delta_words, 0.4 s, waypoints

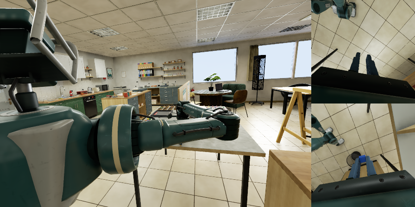R 121 369 737, -9 99 5, 42 0 91, 18. L -699 380 588, 0 100 1, -100 0 -5, 19. Base. Camera 492, -1 19 98, 100 7 0

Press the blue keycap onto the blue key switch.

R right 1 down 2 away 1 tipaway 0 close 18 L right 1 away 1 tipaway 0 B511504522
